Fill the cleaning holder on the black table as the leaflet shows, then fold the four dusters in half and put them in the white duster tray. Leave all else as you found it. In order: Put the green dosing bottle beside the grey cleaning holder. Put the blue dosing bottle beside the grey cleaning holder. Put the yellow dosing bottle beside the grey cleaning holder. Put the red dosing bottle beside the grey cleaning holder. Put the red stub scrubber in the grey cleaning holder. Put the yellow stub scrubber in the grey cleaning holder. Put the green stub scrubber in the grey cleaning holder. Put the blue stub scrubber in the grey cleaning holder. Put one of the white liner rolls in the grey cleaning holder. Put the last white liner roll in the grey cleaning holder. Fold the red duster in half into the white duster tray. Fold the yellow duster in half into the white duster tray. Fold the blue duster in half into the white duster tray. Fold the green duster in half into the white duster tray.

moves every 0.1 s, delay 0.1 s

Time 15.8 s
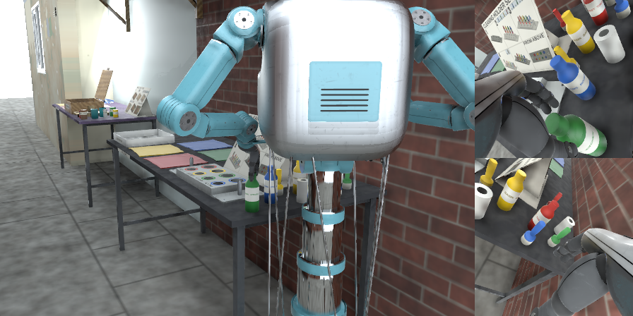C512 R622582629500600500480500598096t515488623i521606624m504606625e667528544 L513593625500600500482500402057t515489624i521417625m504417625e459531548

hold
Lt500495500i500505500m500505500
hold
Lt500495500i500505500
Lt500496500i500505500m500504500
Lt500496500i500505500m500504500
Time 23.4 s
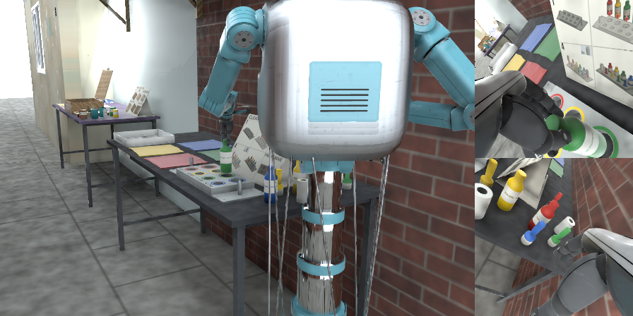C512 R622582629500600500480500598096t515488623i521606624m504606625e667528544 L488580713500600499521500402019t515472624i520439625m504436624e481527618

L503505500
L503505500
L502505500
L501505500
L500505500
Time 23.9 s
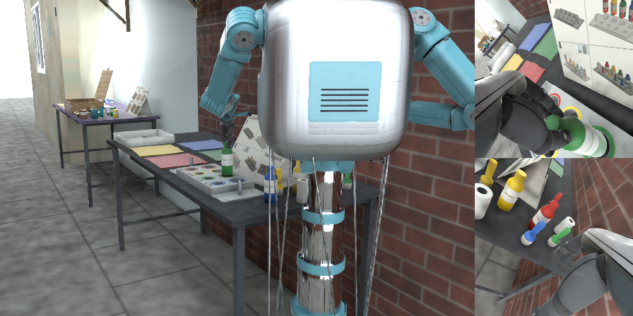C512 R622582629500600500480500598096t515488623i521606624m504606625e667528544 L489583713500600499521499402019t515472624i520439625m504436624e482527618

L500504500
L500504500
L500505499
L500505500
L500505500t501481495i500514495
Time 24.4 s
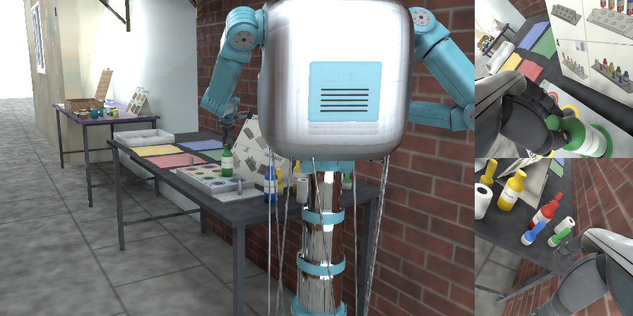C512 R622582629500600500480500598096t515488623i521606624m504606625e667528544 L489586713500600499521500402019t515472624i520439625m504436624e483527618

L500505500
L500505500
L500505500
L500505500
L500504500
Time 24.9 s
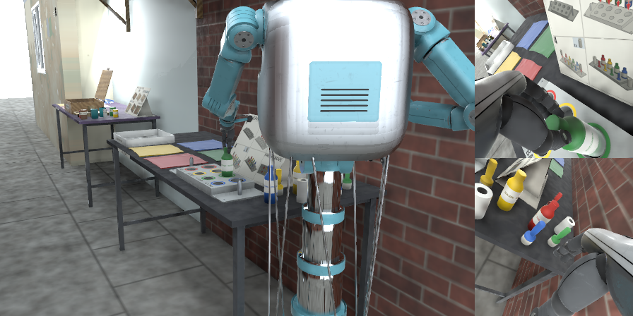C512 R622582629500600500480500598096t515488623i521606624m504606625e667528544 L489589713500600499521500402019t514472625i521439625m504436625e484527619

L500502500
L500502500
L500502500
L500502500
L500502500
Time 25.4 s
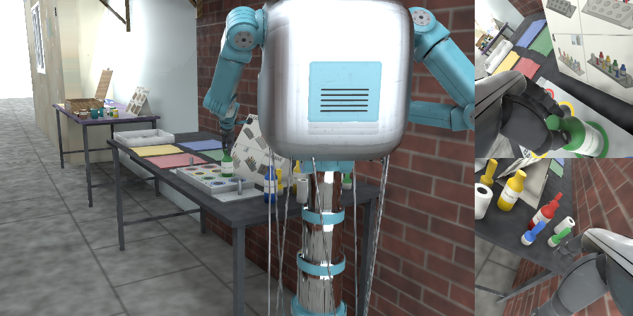C512 R622582629500600500480500598096t515488623i521606624m504606625e667528544 L489591713500600499521499402019t514472625i521439625m504436625e485527619

L500502500
L500503499
L500504499
L500499500t502481494m501505499
L500499499
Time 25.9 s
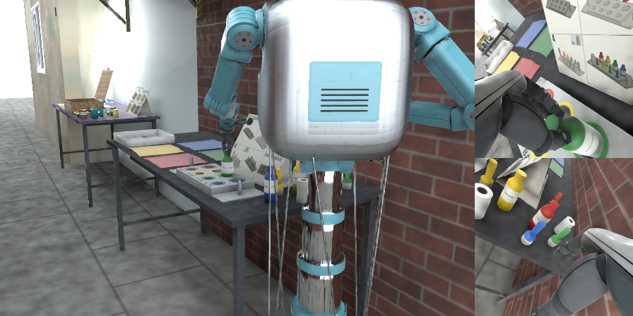C512 R622582629500600500480500598096t515488623i521606624m504606625e667528544 L489591714500600500521500402019t514472625i521439625m504436624e485527619

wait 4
L499501500t502486496i500510496m500504498
Lt501496499i500503499m500501499
Lt500501500i500499500m500499500
Lt500501500i499498500m500498500
Lt500502500i499498500m500498500
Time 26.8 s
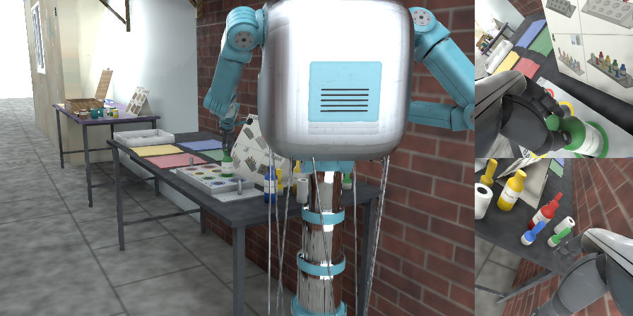C512 R622582629500600500480500598096t515488623i521606624m504606625e667528544 L489591713500600500521500402021t515473625i521438625m505435625e485527619

Lt500502500i500498500m500497500
Lt500506500i500492500m500494500
Lt500510500i500485500m500489501
Lt501511500i500484500m500488501
Li500490500m500492500
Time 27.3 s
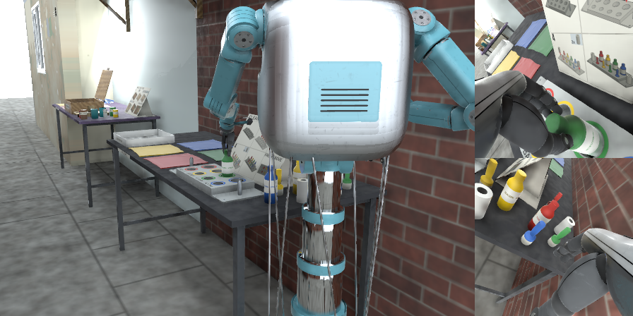C512 R622582629500600500480500598096t515488623i521606624m504606625e667528544 L489591713500600499521500402035t514479625i521430625m505428625e485527619

hold
hold
hold
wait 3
L500495500
L500489499
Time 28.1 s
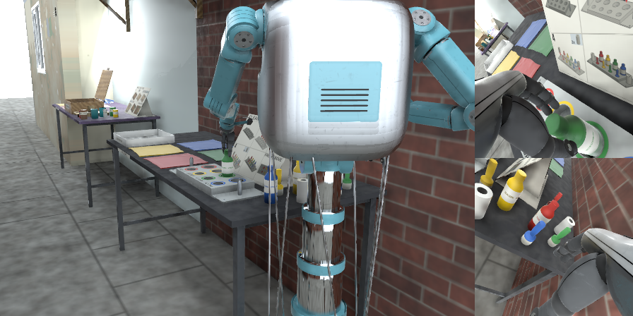C512 R622582629500600500480500598096t515488623i521606624m504606625e667528544 L489591713500600499521500402052t515487625i521420625m505420625e485527619

L500482499
L501477499
L505472494500501500500
L509472487500502500500
L514482479500504500500
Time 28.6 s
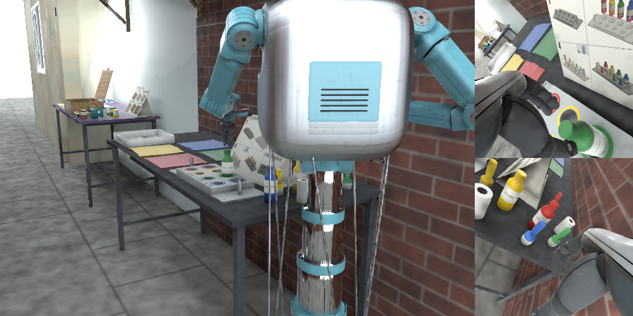C512 R622582629500600500480500598096t515488623i521606624m504606625e667528544 L490581712500600500521500402052t515487625i521420625m505420625e481528617

L519493471500506500500
L521499468499506500500
L521500468499506499500
L521500468500506499500
L521500467500506500500
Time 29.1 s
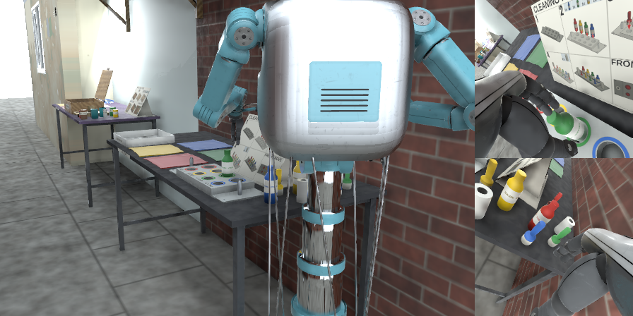C512 R622582629500600500480500598096t515488623i521606624m504606625e667528544 L500576697500600500511500401052t515487625i521420625m505420625e477535605

L521500467499506500500
L521500468499506500500
L522500468500507500500
L522500468500507500500e495504481
L521500468499506500500e495503483
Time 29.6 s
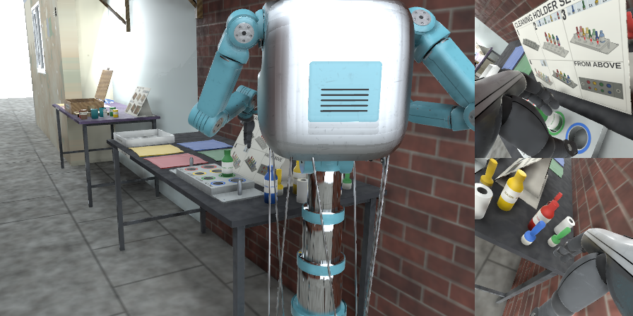C512 R622582629500600500480500598096t515488623i521606624m504606625e667528544 L511575680500600501499501400052t515487625i521420625m505420625e475539593

L521500468499506499500
L521500468500506499500
L521500468500506500500
L521502468499506500500
L520505470499506500500
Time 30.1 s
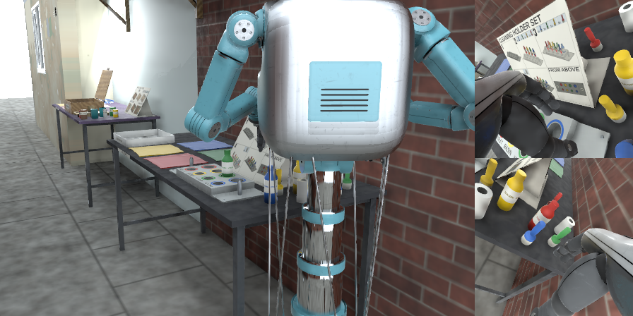C512 R622582629500600500480500598096t515488623i521606624m504606625e667528544 L523575662500600501488501401052t515487625i521420625m505420625e474542582

L517509474500504500500
L513512480
L508512487
L505510492
L502505496
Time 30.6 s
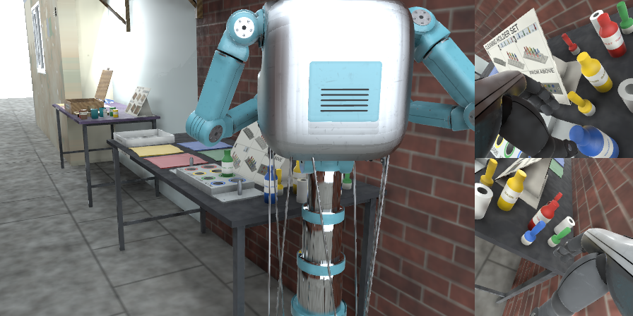C512 R622582629500600500480500598096t515488623i521606624m504606625e667528544 L531580649500600501482501402052t515487625i521420625m505420625e475543574

hold
hold
hold
L500503501
L500506501
L500510500
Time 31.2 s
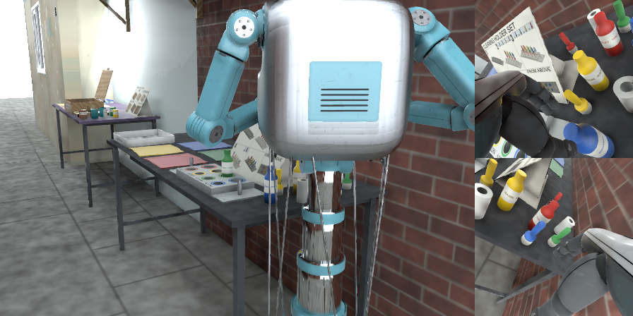C512 R622582629500600500480500598096t515488623i521606624m504606625e667528544 L532582648500600500482500402052t515487625i521420625m505420625e476544573

L500512500
L500514500
L500514500
L500514500
L500514500
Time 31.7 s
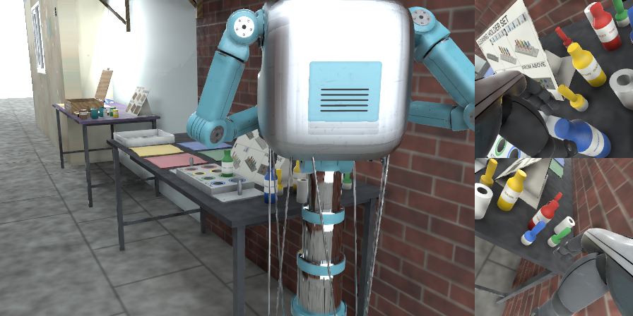C512 R622582629500600500480500598096t515488623i521606624m504606625e667528544 L531588649500600500482500402052t515487625i521420625m505420625e476544571

L500511500499500500500
L500507500
L500503500
hold
hold
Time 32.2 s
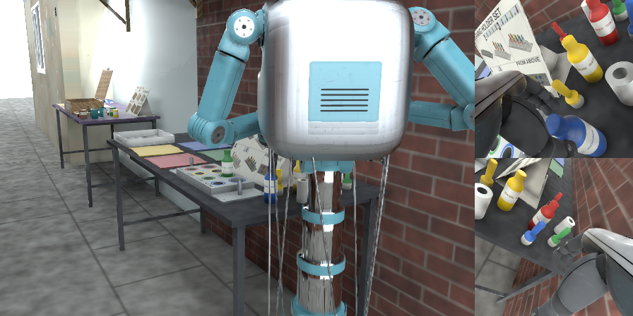C512 R622582629500600500480500598096t515488623i521606624m504606625e667528544 L531593649500600499482499402052t515487625i521420625m505420625e477544571

Lt500496500i500503500m500503500
Lt500494500i500505500m500505500
Lt500494500
Lt500495500i500505500m500505500
Lt500495500i500505500m500505500
Li500505500m500505500
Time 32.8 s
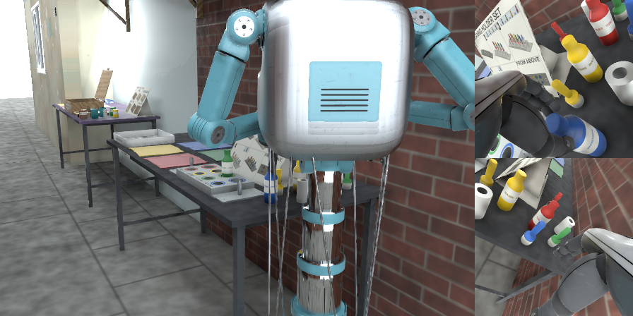C512 R622582629500600500480500598096t515488623i521606624m504606625e667528544 L531593649500600499482499402039t515480625i521426625m505426625e477544571

Lt500496500i500505500m500505500
Lt500495500i500505500m500505500
Lt500495500i500505500m500505500
Lt500495500i500505500m500505500
Lt500495500i500505500m500505500
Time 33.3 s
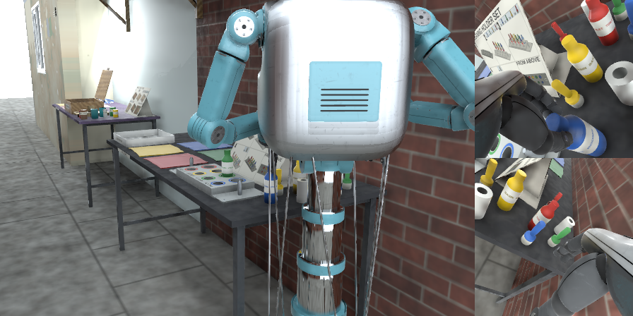C512 R622582629500600500480500598096t515488623i521606624m504606625e667528544 L531593649500600499482499402025t516474625i521433625m505434625e477544571

Lt499499500i500505500m499500500
Lt500496499i500502499m500501499
Lt500488497i500506498m500504499
Lt501481494i500510496m500506497
Lt501485495i500508497m500505498
Lt501486496i500509498m500506498
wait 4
L500496500
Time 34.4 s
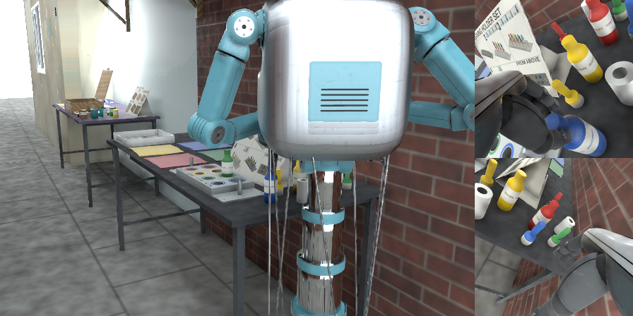C512 R622582629500600500480500598096t515488623i521606624m504606625e667528544 L531593649500600500482500402020t515471624i522437626m504435625e477544571

L500492500
L500485501
L499479502
L497473505t502484496i499510497m501507498
L495472509500499500500t502482495i499511496m501507497
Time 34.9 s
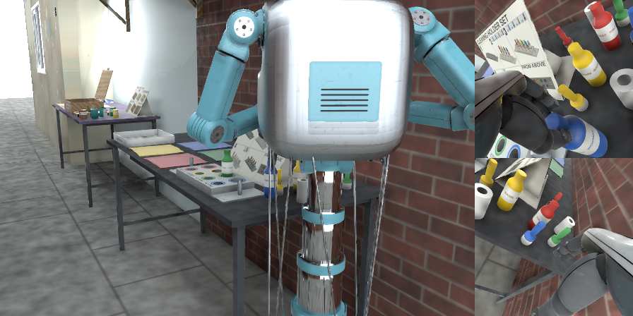C512 R622582629500600500480500598096t515488623i521606624m504606625e667528544 L531586649500600499482499402020t515471624i522437626m504435625e476544572

L490477516500496501500t502480494i499512496m501508497e496498516
L486483521500494501500m500508497
L484489525500493500500
L483493526500493500500
L482495527501493500500
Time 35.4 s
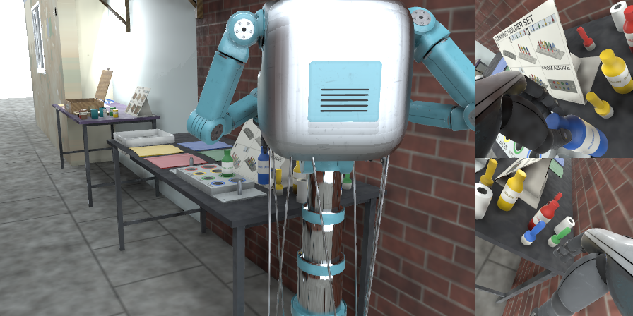C512 R622582629500600500480500598096t515488623i521606624m504606625e667528544 L524577659500600500491499400019t516471624i522438625m504435625e475543580

L482495527501493500500
L483496526500493500500
L483496526500493500500
L482497526501493500500
L481498526501494500500
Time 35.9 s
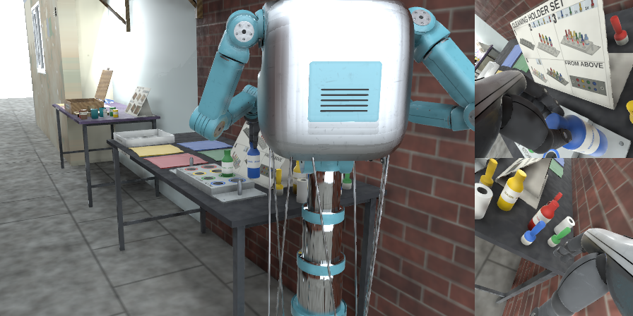C512 R622582629500600500480500598096t515488623i521606624m504606625e667528544 L515575674500600500505500400019t516471624i522438625m504436625e476541589

L481499525500494500500
L480499525500493500500
L480500526501493501500
L482501525501493501500
L485505520500495500500
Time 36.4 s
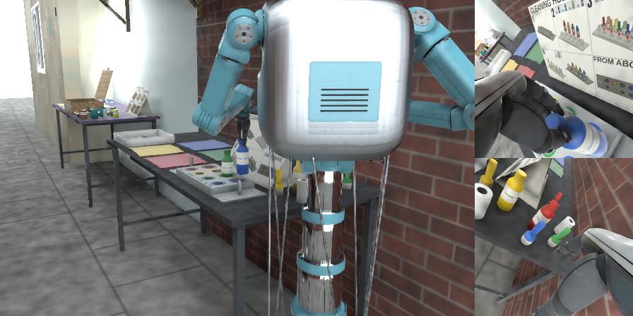C512 R622582629500600500480500598096t515488623i521606624m504606625e667528544 L504575688500600500517500401019t516471624i522438625m504436625e477539597

L489510514500497500500
L494511508
L497508504
L499504501
hold
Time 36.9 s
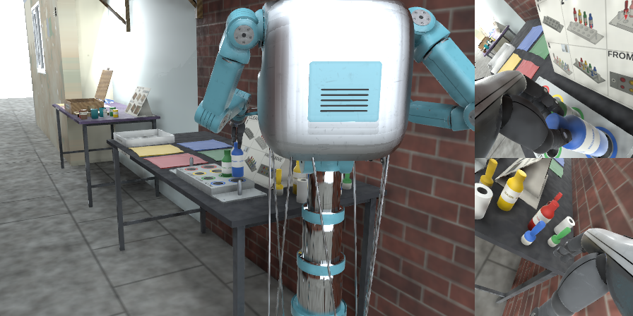C512 R622582629500600500480500598096t515488623i521606624m504606625e667528544 L500580693500600500521500402019t516471624i522438625m504436625e479537601

hold
hold
L500500500
L500503500
L500505499
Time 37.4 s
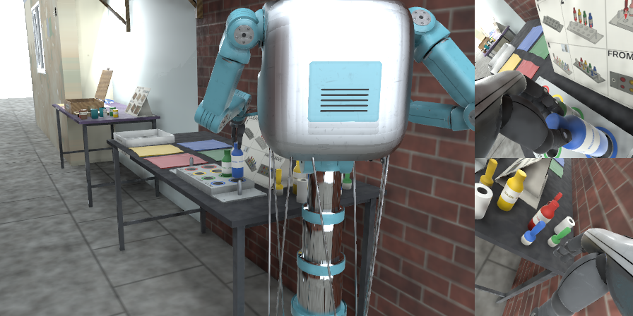C512 R622582629500600500480500598096t515488623i521606624m504606625e667528544 L500580694500600500521500402019t516471624i522438625m504436625e479538601

L500505499
L500505500
L500505500
L500505500
L500505500
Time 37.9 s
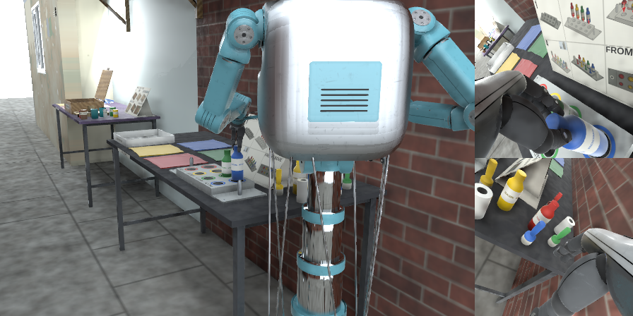C512 R622582629500600500480500598096t515488623i521606624m504606625e667528544 L500583693500600500521500402019t516471624i522438625m504436625e479538601

L500505500
L500505500
L500505499
L500505499
L500505500
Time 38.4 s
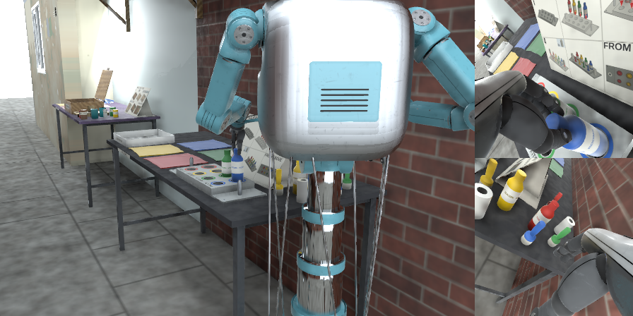C512 R622582629500600500480500598096t515488623i521606624m504606625e667528544 L500586693500600500521500402019t516471624i522438625m504436625e480538600

L500505500i498512496
L500505500
L500505500
L500504500
L500503500
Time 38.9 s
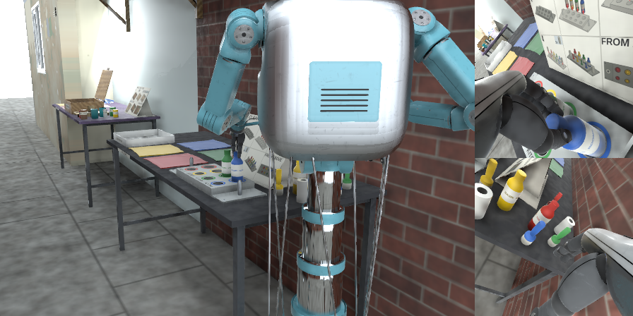C512 R622582629500600500480500598096t515488623i521606624m504606625e667528544 L500589693500600500521500402019t516471624i521437625m504436625e481539600

L500502500
L500502500
L500502500
L500502500
L500502500
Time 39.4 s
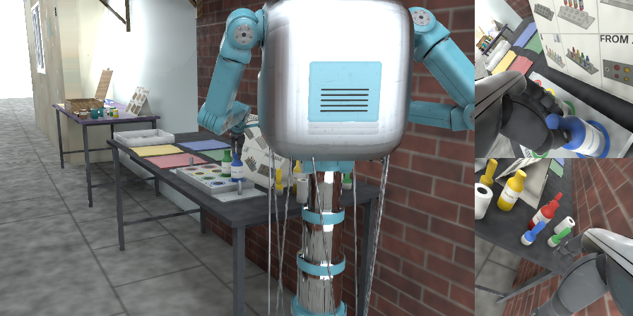C512 R622582629500600500480500598096t515488623i521606624m504606625e667528544 L499591693500600500521500402019t516471624i520437625m504436625e481539600

L500502500
L500502500
L500503500
L500500500
hold
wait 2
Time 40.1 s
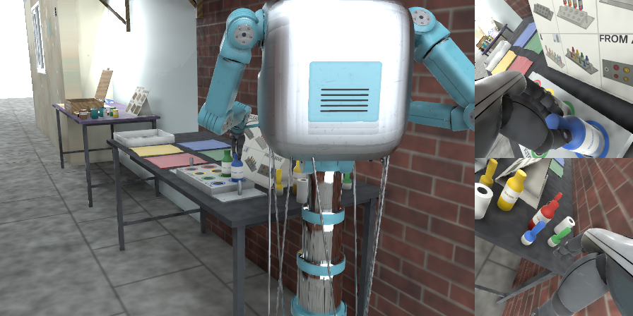C512 R622582629500600500480500598096t515488623i521606624m504606625e667528544 L500591693500600500521500402019t516471624i520437625m504436625e481539600

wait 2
Lt501482495i500511496m501507497
Lt500492498i500505499m501503499
Lt500501500i500499500m500499500
hold
Lt500501500i499498500m500498500
Lt500502500i500498500m500498500
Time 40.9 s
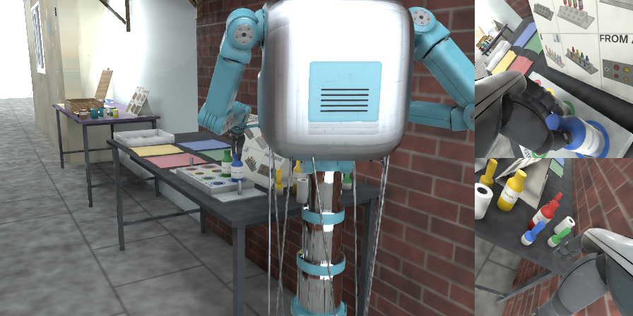C512 R622582629500600500480500598096t515488623i521606624m504606625e667528544 L500591693500600500521500402023t516473625i521436626m504434626e481539600

Lt500503500i500496500m500496500
Lt500509500i500490500m500491500
Lt500513500i500486500m500487500
Lt500510500
hold
hold
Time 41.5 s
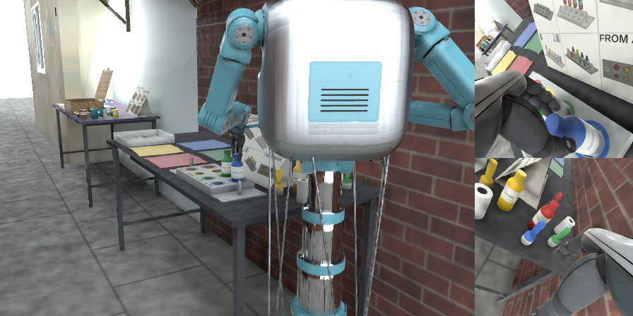C512 R622582629500600500480500598096t515488623i521606624m504606625e667528544 L500591693500600500521500402048t515485625i521422626m504421626e481539600

hold
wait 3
L500495500
L500490500
L499482500
L499475498
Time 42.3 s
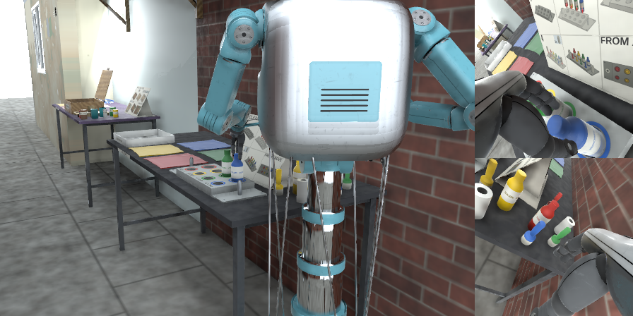C512 R622582629500600500480500598096t515488623i521606624m504606625e667528544 L500589693500600500521500402052t515486625i521420626m504420626e481539600

L500471491
L500472483500499500500
L501483472500498500500
L501495463499498500500
L501501460499498500500
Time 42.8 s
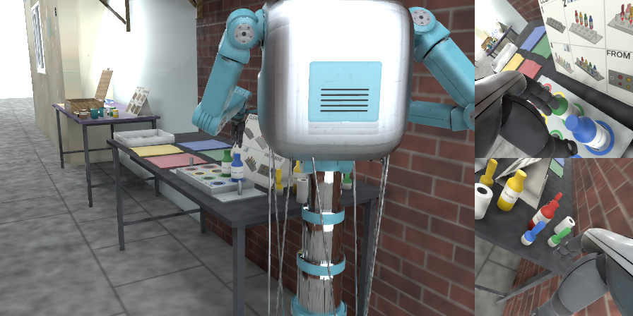C512 R622582629500600500480500598096t515488623i521606624m504606625e667528544 L500576686500600501522501403052t515486625i521420626m504419626e477539595

L500502460500497500500
L500502459500497500500
L501502460499498499500e490501467
L501502465499498500500e491499472
L501501472499498500500
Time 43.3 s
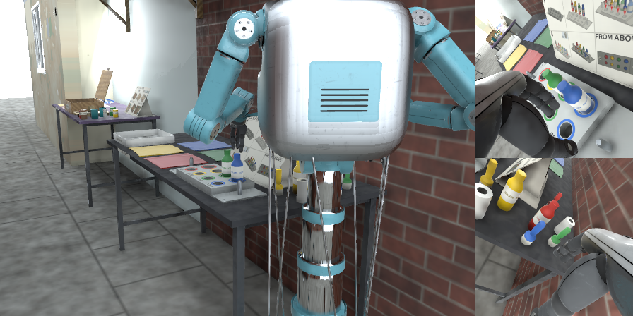C512 R622582629500600500480500598096t515488623i521606624m504606625e667528544 L500577664500600501527501404052t515486625i521420626m504419626e472542576

L500501480
L500501486
L500501493
hold
L500500500
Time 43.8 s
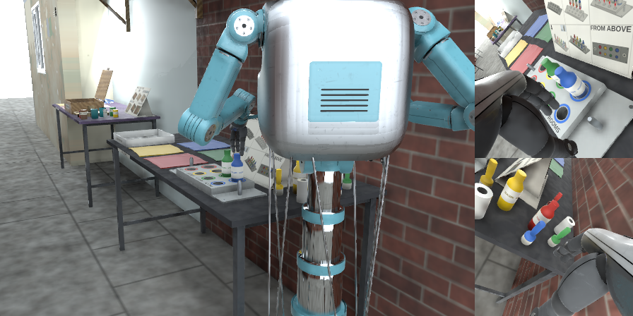C512 R622582629500600500480500598096t515488623i521606624m504606625e667528544 L500577654500600500528500404052t515486625i521420626m504419626e470541568

hold
B500500499
B500500493
B501500482
B501500469
B501501456
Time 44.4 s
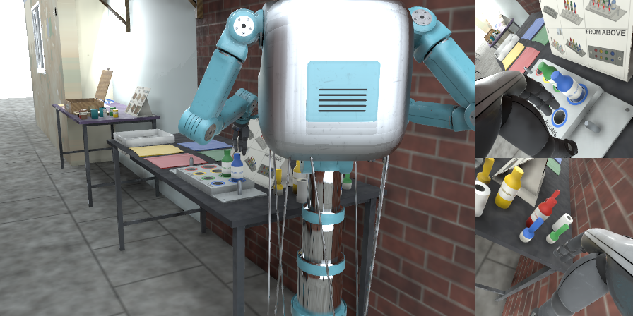C512 R624582627500600500483500599096t515488623i521606624m504606625e666528542 L504577656500600500525500403052t515486625i521420626m504419626e470541570

B502501446
B502501438
B502500432
B502500428
B502501427
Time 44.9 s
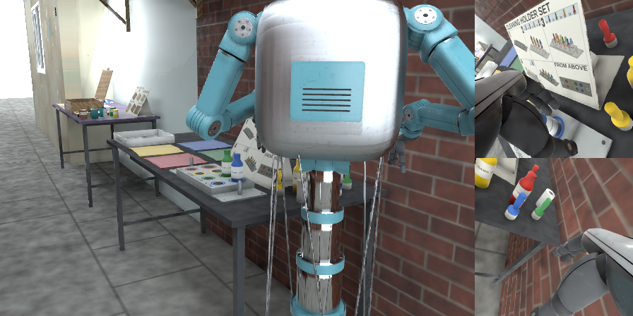C512 R636582612500600500507500600096t515488623i521606624m504606625e658528521 L526577669500600500501500400052t515486625i521420626m504419626e474541591

B502501429
B502501432
B502500438
B502500447
B502500457
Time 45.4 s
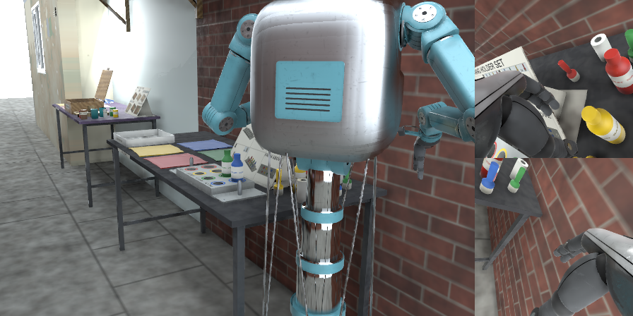C512 R646582592500600500532500595096t515488623i521606624m504606625e643528498 L555577676500600500475500403052t515486625i521420626m504419626e484541616

B501501468
B500501480
hold
hold
hold
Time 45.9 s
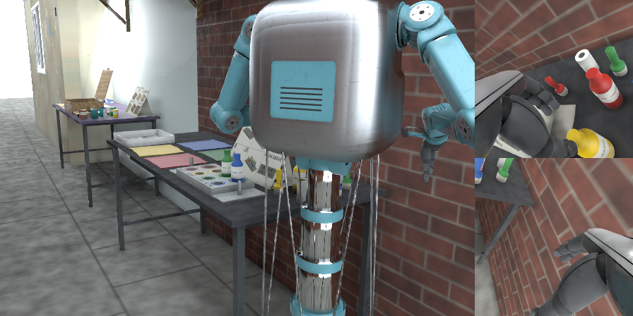C512 R648582585500600500540500591096t515488623i521606624m504606625e635528490 L564577677500600500467500406052t515486625i521420626m504419626e490541624

hold
hold
L500503500
L499506500
L499510500
L499513500
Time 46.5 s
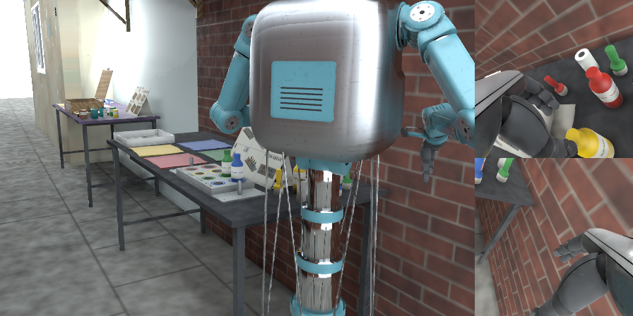C512 R648582586500600500540500592096t515488623i521606624m504606625e635528491 L564578677500600500467500406052t515486625i521420626m504419626e489541624

L499515500
L498516500
L498515500
L499515500
L499515500
